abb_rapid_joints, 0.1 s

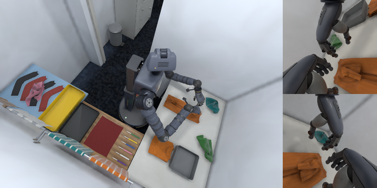R joints 52 25 -69 107 25 -67 33, 540 15 946, 24 -2 -97, 75 64 17, 46, tips 11 15 123, 26 77 128, 4 75 126, -12 74 122, -28 77 110. L joints 19 13 -13 112 33 -80 -27, 546 119 946, 24 -1 -97, -65 74 -17, 44, tips 14 -17 124, 22 -76 127, 4 -75 125, -12 -76 122, -28 -76 110. Torso joints 749. Base. Camera 73 -525 2085, -5 39 -92, 91 40 12
T_ROB_R: MoveAbsJ [51.9,24.8,-68.8,107.4,24.6,-66.8,32.7], vmax, fine, tool0;
T_ROB_R: g_MoveTo 46.3;
T_ROB_R: Set_thumb [10.8,15.0,122.9];
T_ROB_R: Set_index [26.1,77.4,128.3];
T_ROB_R: Set_middle [3.7,75.3,125.6];
T_ROB_R: Set_ring [-12.0,74.0,122.1];
T_ROB_R: Set_little [-27.7,77.2,109.8];
T_ROB_L: MoveAbsJ [19.5,13.1,-13.4,111.6,32.7,-80.1,-26.6], vmax, fine, tool0;
T_ROB_L: g_MoveTo 43.8;
T_ROB_L: Set_thumb [14.0,-16.8,123.8];
T_ROB_L: Set_index [22.4,-76.0,126.6];
T_ROB_L: Set_middle [3.9,-75.1,125.4];
T_ROB_L: Set_ring [-12.4,-76.0,122.0];
T_ROB_L: Set_little [-27.9,-76.3,110.0];
Set_torso [748.6];
Set_base [0.0,0.0,0.0];

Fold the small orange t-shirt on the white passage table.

T_ROB_R: MoveAbsJ [53.3,22.8,-67.7,100.0,29.6,-65.2,30.8], vmax, fine, tool0;
T_ROB_R: g_MoveTo 46.2;
T_ROB_R: Set_thumb [12.8,16.0,123.1];
T_ROB_R: Set_index [23.1,77.4,126.3];
T_ROB_R: Set_middle [3.7,76.3,125.6];
T_ROB_R: Set_ring [-12.6,76.6,121.8];
T_ROB_R: Set_little [-27.8,79.3,109.4];
T_ROB_L: MoveAbsJ [23.9,12.2,-14.7,104.0,32.7,-80.2,-24.8], vmax, fine, tool0;
T_ROB_L: g_MoveTo 45.1;
T_ROB_L: Set_thumb [14.3,-16.2,123.8];
T_ROB_L: Set_index [21.5,-77.5,126.1];
T_ROB_L: Set_middle [4.1,-75.9,125.3];
T_ROB_L: Set_ring [-12.4,-76.5,121.9];
T_ROB_L: Set_little [-28.0,-78.5,109.5];
